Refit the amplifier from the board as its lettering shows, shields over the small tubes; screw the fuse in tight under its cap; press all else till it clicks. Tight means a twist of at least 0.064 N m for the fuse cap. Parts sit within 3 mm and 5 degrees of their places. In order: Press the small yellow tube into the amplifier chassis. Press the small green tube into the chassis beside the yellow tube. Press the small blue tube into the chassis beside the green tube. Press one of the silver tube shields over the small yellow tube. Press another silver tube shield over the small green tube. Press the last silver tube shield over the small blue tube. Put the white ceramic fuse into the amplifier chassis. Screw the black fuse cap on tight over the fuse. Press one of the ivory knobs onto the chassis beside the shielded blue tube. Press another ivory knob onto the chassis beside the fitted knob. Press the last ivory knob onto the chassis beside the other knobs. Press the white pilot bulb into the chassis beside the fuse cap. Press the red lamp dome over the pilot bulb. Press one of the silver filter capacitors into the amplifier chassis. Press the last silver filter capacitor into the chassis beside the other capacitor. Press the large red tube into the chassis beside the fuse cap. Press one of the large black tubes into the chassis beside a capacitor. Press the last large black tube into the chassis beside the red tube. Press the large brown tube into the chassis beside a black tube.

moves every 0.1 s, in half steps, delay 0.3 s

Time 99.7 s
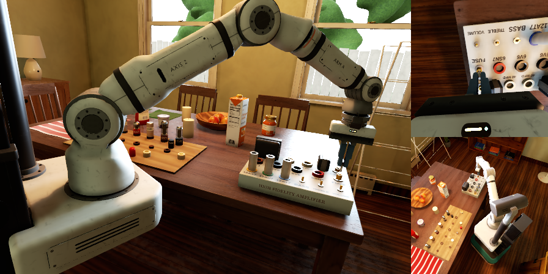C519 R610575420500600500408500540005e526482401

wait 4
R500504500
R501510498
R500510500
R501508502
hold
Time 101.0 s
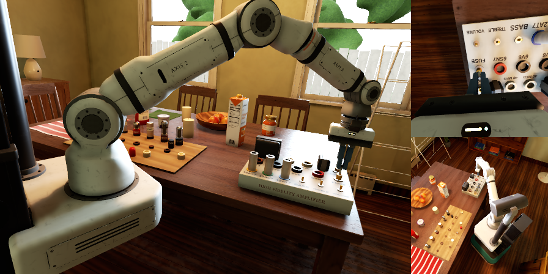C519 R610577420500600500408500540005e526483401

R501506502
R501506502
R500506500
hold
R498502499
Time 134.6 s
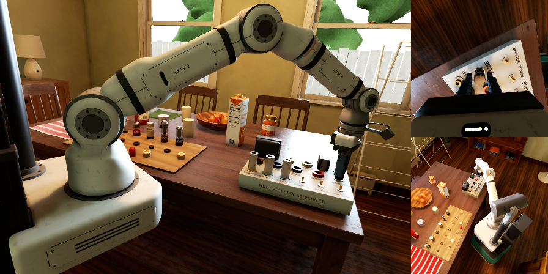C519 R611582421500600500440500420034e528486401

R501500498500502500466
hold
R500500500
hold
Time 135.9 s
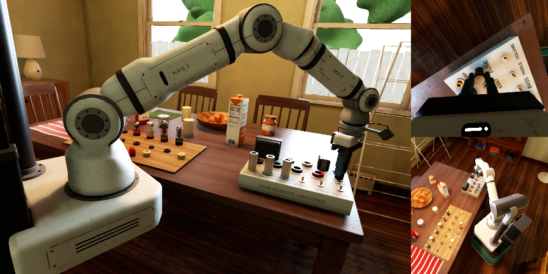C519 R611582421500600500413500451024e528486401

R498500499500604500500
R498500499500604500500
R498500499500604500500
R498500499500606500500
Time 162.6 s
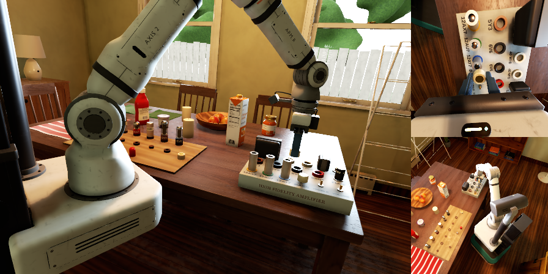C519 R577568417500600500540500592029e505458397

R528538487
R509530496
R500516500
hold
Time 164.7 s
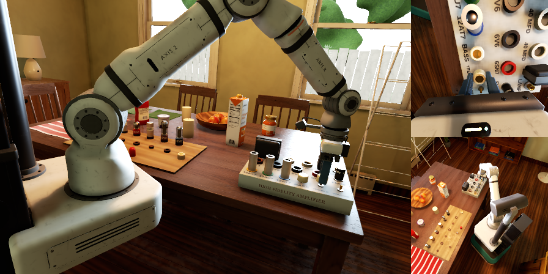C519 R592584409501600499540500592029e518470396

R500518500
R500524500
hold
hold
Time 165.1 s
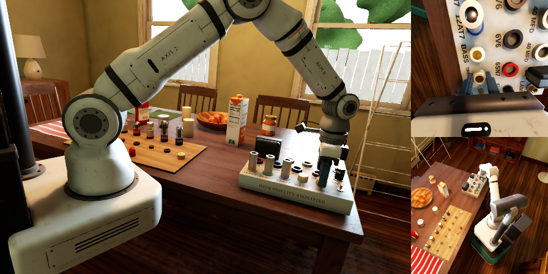C519 R592586409501600500540500592029e519471396

hold
R498508499
R498498499
R498496499
hold
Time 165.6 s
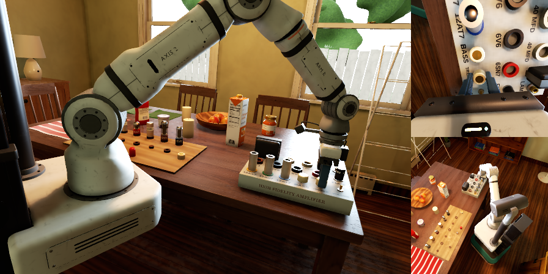C519 R592586409501600500540500592029e519471396

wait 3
R498498499
R498500499499500502512
hold
hold
R500500500500500500500
hold
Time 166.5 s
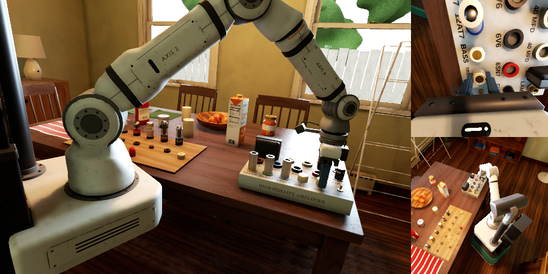C519 R592586409501600500540500592031e519471396

hold
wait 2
R500474500
R496448501500500500505
R481432510
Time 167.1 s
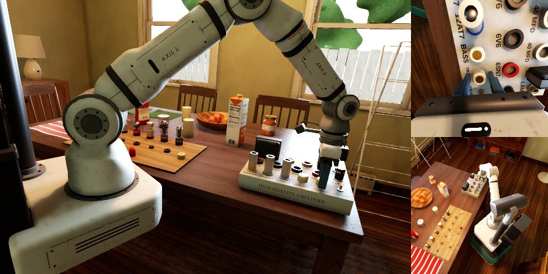C519 R592586409501600500540500592041e519471396

R461434521
R437448535
R416466544
R406482550
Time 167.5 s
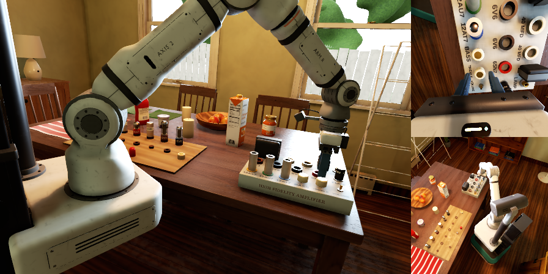C519 R588574412501600500540500592046e511464396

R404492551
R402498553
R402500553
R404500551
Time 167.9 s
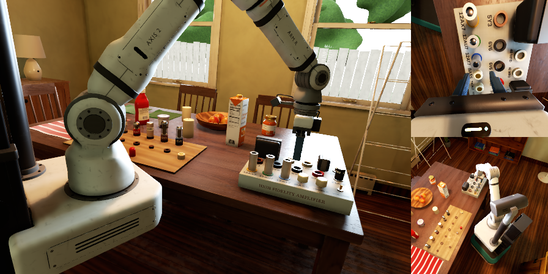C519 R569569422501600499540500592046e498454399

R404498551
R404498551
R403500553
R403500553
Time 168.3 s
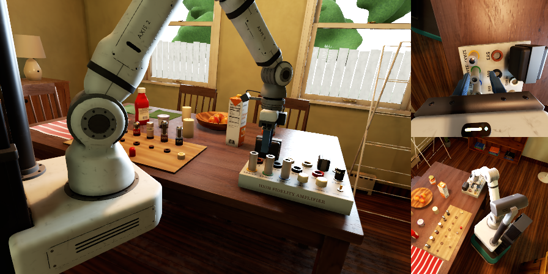C519 R548569433501600499540500592046e486448403

R404500551
R404502551
R404506551
R403508553
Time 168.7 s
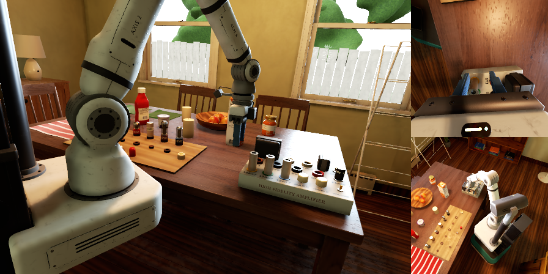C519 R527569445501600499540500592046e475444405

R403510553
R405516554
R406524552
R411536549
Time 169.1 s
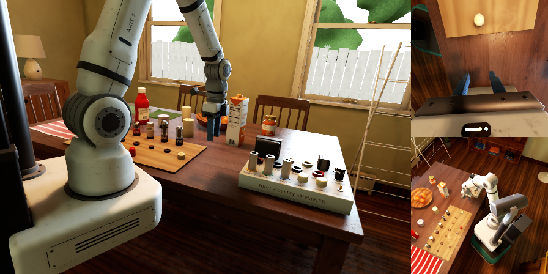C519 R507571456501600500540500592046e466442409

R418548545
R440560534
R465564522
R485554511
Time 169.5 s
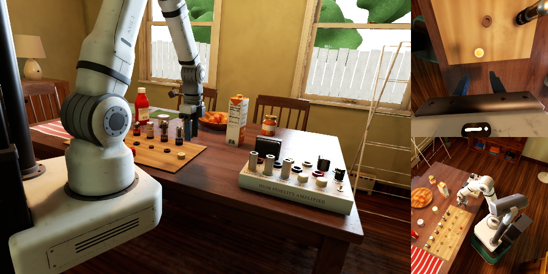C519 R488578467501600500540500592046e462444418

R495538503
R500518500
hold
hold
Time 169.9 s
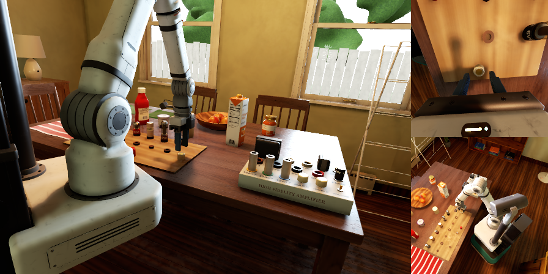C519 R483589469501600500540500592046e464450428

hold
hold
R500500500
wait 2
R501508498
R499516498
R499524498
R500530500
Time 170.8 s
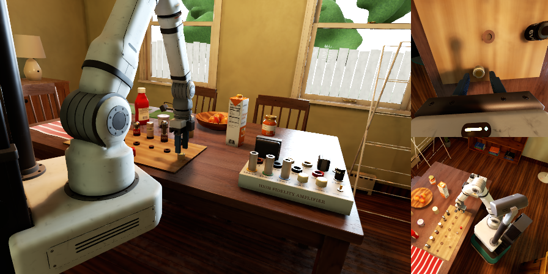C519 R483590470501600500540500592046e464450429

R500526500
R500516500
R501506498
hold
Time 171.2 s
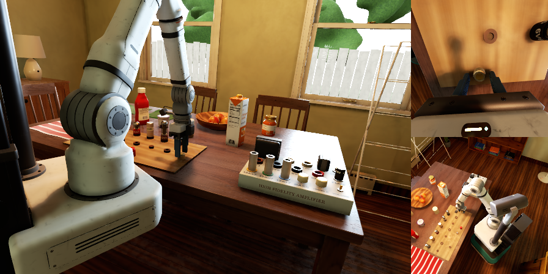C519 R483596469500600500540500592046e466453433

R500500500
R500500500500502500460
R500500500500500500460
R500500500500500500460
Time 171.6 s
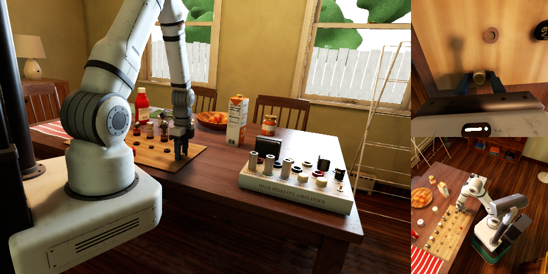C519 R483597469500600500540500592046e467454434

R500500500500500500465
hold
hold
hold
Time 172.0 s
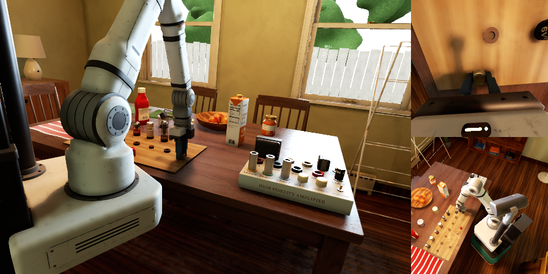C519 R483597469500600500540500592029e467454434

hold
R500482500
R501460498
R510434492
R524418488
R547418477
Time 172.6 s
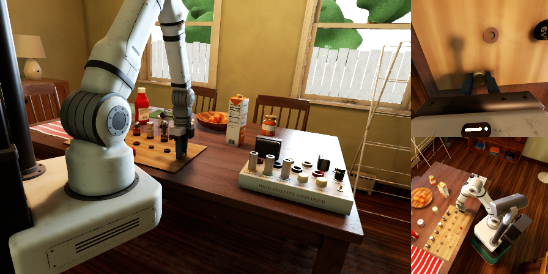C519 R483595469500600500540500592029e465451430

R567430466500500500500
R581446457
R589458453
R594470450
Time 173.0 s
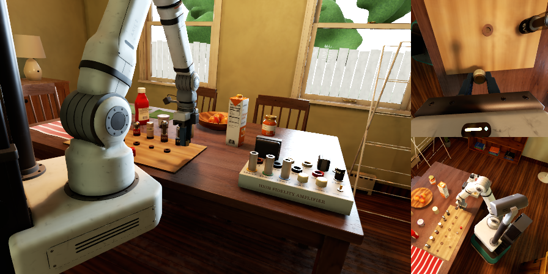C519 R490578465500600500540499592029e464444415

R598478449
R598484449
R598490449
R598494447
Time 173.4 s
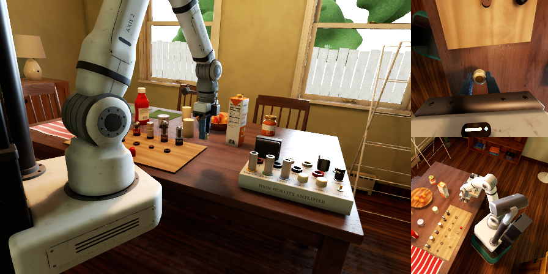C519 R509570455500600501540499592029e468442407

R600498448
R600500450
R600500450
R598502447
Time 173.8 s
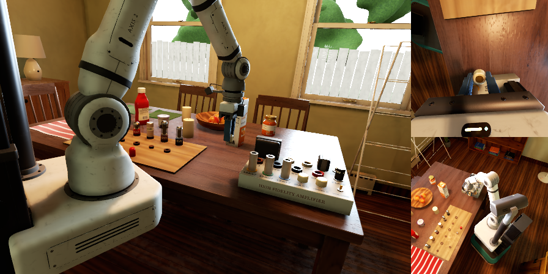C519 R530567444500600501540500592029e477444404

R598502447
R598502449
R600502450
R598504449
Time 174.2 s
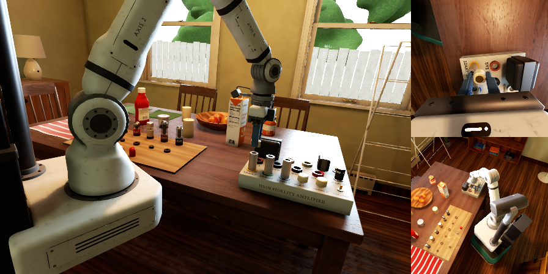C519 R551567432500600500540500592029e489449402

R598506449
R598506449
R598508449
R596512449
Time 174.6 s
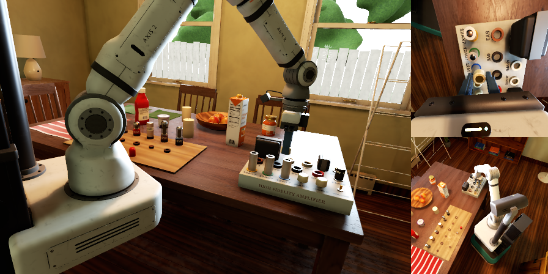C519 R572568421500600500540500592029e501456398

R594516450
R581524457
R562532467
R534534482
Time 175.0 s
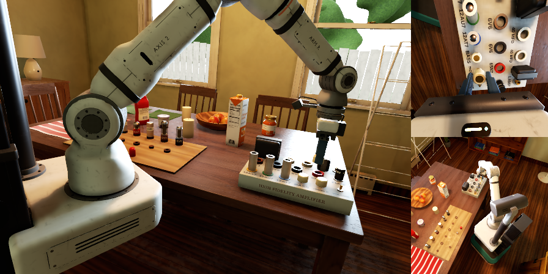C519 R592570410500600500540500592029e515467394

R512530495
R500516500
hold
hold
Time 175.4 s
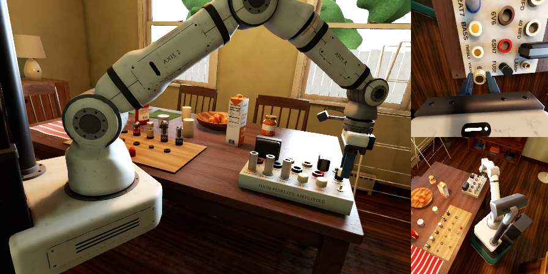C519 R604577404500600500540500592029e522475393

R500500500
hold
hold
hold
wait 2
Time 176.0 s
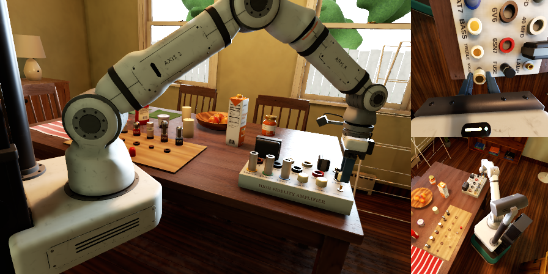C519 R604578404501600500540500592029e522475393

R498506499
R498514499
R500518500
R500518500
R500516500
R500514500
R500514500
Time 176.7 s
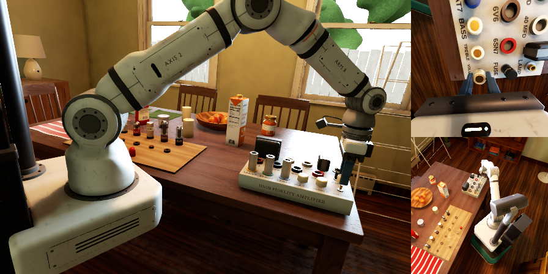C519 R604581404500600500540500592029e523476393

R500516500
R500516500
R500516500
R498518499
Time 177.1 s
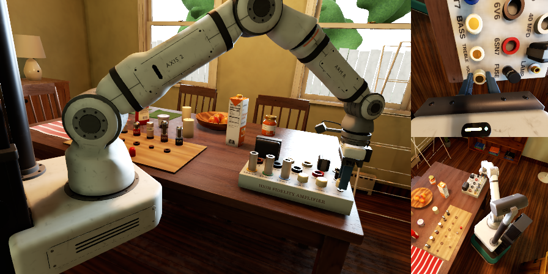C519 R604584404501600500540500592029e524478393

R498524499
hold
hold
R498510499
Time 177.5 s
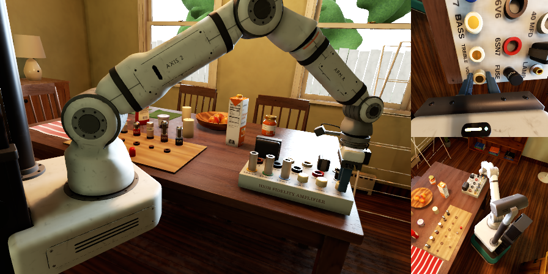C519 R604586404501600500540500592029e525478393

R498498499
R498496499
hold
hold
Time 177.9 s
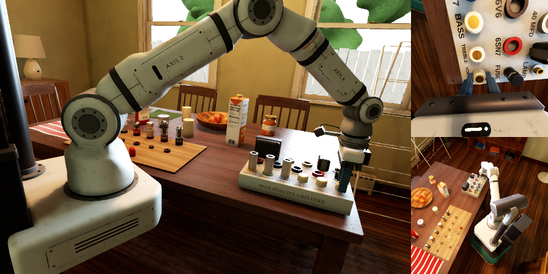C519 R604586404501600500540500592029e525478393

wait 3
R498498499499500502512
R500500500
hold
hold
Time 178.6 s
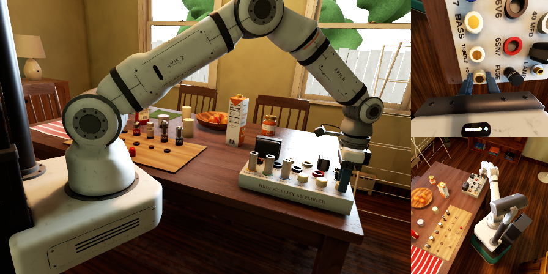C519 R604586404501600500540500592029e525478393

R498500499
hold
hold
hold
R500476500
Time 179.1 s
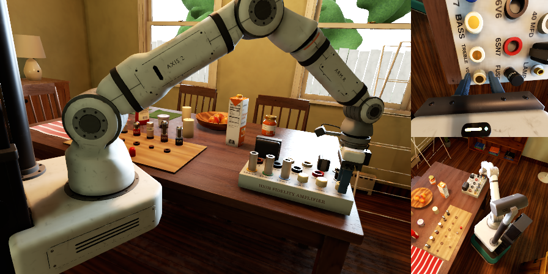C519 R603586404500600500540500592041e525478393

R498450501500500500487
R479436511
R457440522
R431452534
R414468544
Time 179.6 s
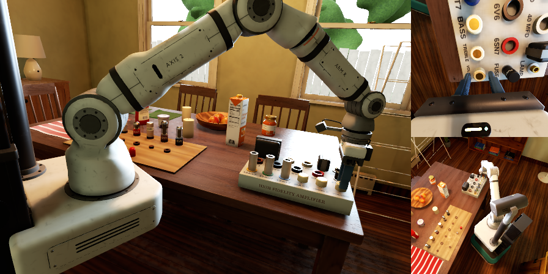C519 R603579404500600500540500592037e521474393

R405480548
R403488549
R401494549
R401496549
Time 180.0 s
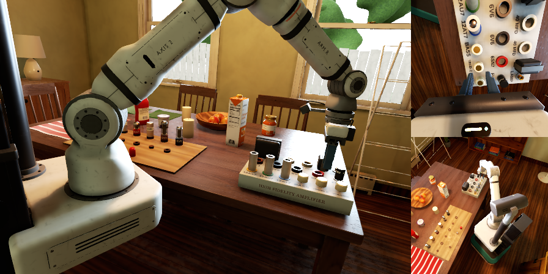C519 R588570412501600500540500592028e508461396

R401498547
R401498547
R401498547
R401500547
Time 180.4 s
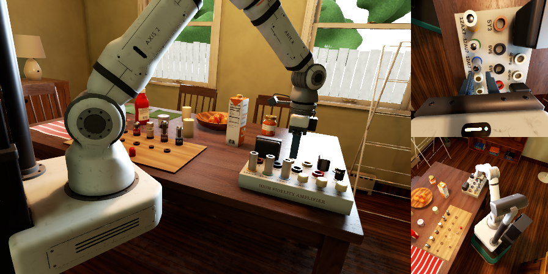C519 R567569423501600500540500592028e495452400

R400500544
R400500544
R400498544
R400498544
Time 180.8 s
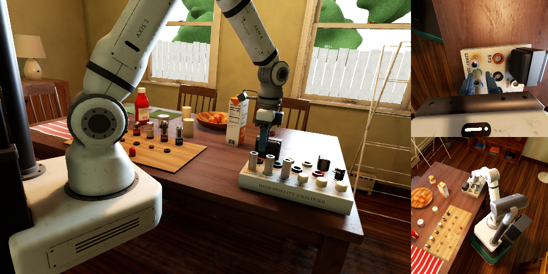C519 R545569433501600500540500592028e483446402

R400500542
R399500540
R399500540
R399500540
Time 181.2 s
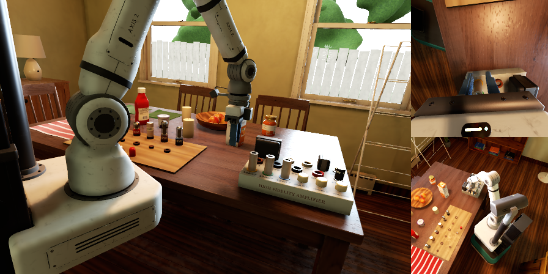C519 R524569443501600500540500592028e471442404

R399500540
R397500539
R397500537
R397502537
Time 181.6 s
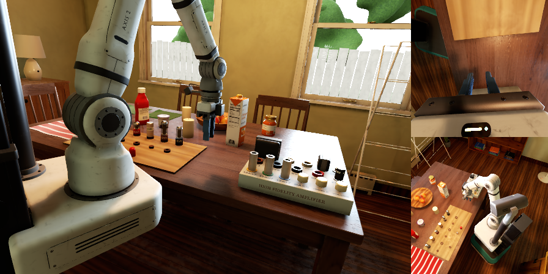C519 R502569451501600500540500592028e461440404

R397504537
R395506537
R396506535
R396508535
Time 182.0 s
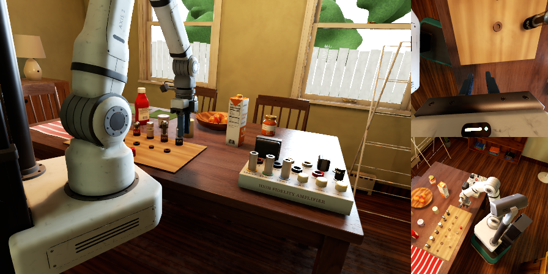C519 R480569459501600500540500592028e454439406

R396510535
R396512535
R396516535
R398522533
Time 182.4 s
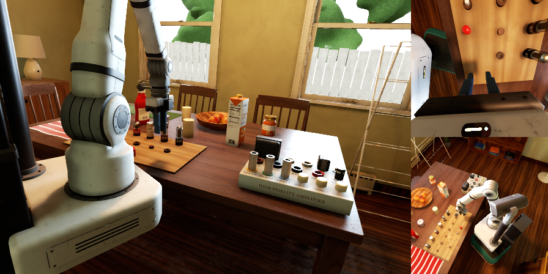C519 R458571467501600500540500592028e447440410

R400530534
R405538531
R426548524
R450556518
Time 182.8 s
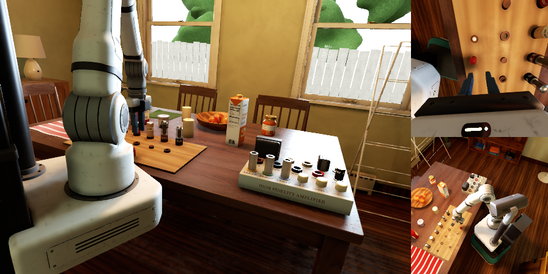C519 R436575473501600500540500592028e439443419

R475548510
R491534504
R500518500
hold
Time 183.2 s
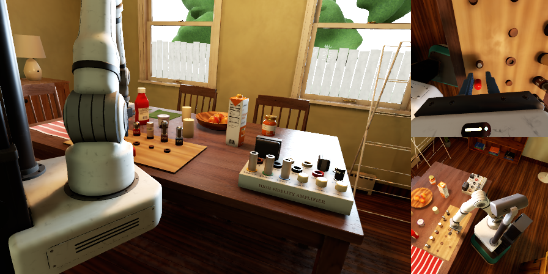C519 R422586478500600500540500592028e432449430

hold
hold
hold
hold
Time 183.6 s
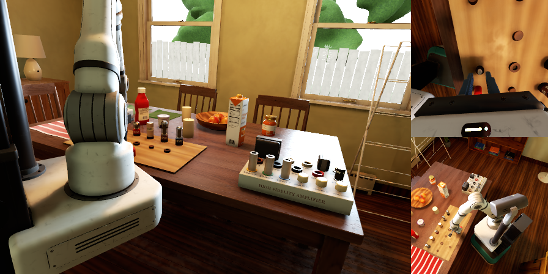C519 R421589478500600500540500592028e432450432

hold
R499506502
R499514502
R499522502
R499524502
R500520500
R500514500
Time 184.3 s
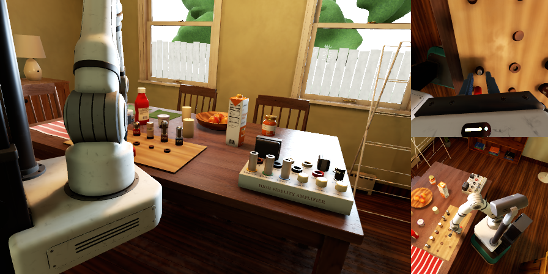C519 R421591478500600500540500592028e431452434

R500506500
R500502500
R500500500500500500472
hold
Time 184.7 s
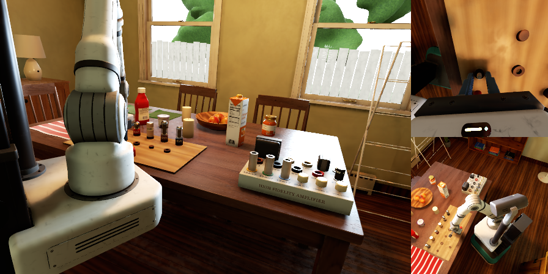C519 R421595478500600500540500592028e431454437

hold
hold
hold
hold
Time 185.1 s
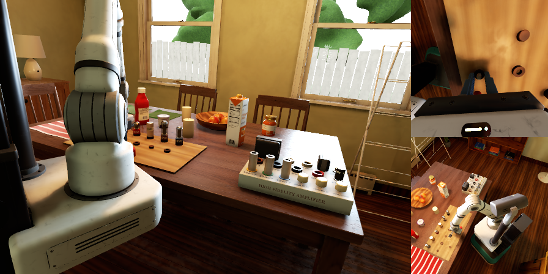C519 R421595479500600500540500592014e431454437

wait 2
R500482500
R500460500
R502432499
R509410498
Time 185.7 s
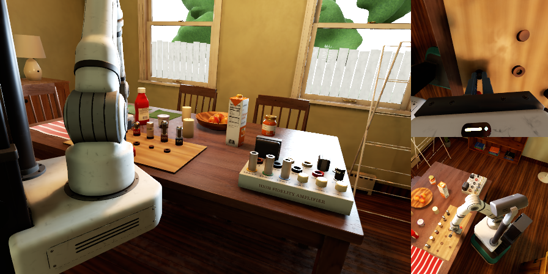C519 R421595478500600500540500592011e431453436

R522398495
R537400491
R561420487
R585446483
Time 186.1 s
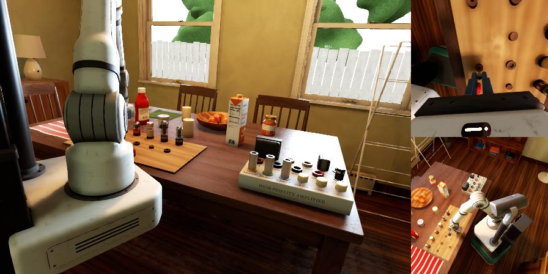C519 R423579478500600501540499592011e435444421

R603474479
R609492477
R610500475
R611502477501500498500
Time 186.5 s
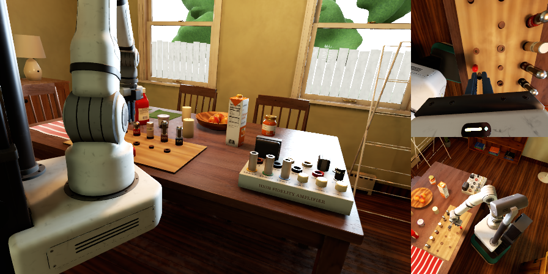C519 R437564475499600501540500592011e443439408

R611502477
R612502475
R612502475
R611502477
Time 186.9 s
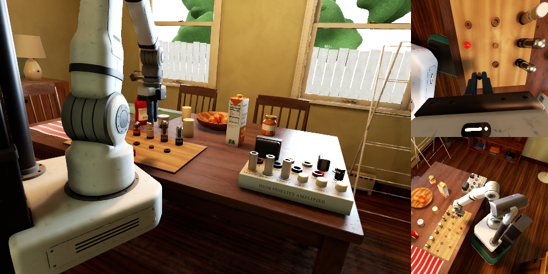C519 R461563470499600501540499592011e449439405

R611502477
R611502477
R611502477
R613502478
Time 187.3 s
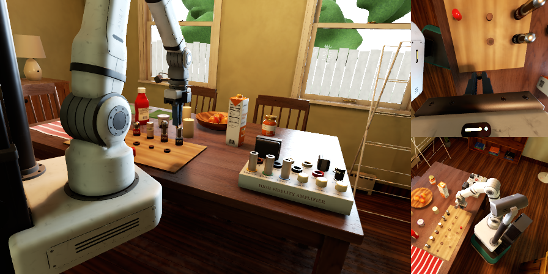C519 R484563465499600501540499592011e456439405

R614504476
R612504475
R611502477
R611502477
